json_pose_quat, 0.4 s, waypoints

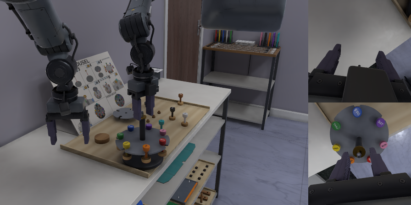R 285 -10 1011, 0 0 -100, -46 -89 0, 45. L 428 205 1001, 0 0 -100, -92 -40 0, 82. Base. Camera -46 821 1420, 31 -87 -38, -94 -34 0
{"right": {"position": [0.285, -0.010, 1.011], "rotation": [0.001, -0.972, 0.235, 0.000], "gripper": 0.045}, "left": {"position": [0.428, 0.205, 1.001], "rotation": [0.002, -0.836, 0.548, -0.001], "gripper": 0.082}, "base": [0.000, 0.000, 0.000]}

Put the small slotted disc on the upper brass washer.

{"right": {"position": [0.318, -0.029, 1.035], "rotation": [0.001, -0.948, 0.317, 0.000], "gripper": 0.054}, "left": {"position": [0.453, 0.139, 1.000], "rotation": [0.001, -0.796, 0.606, -0.001], "gripper": 0.053}}
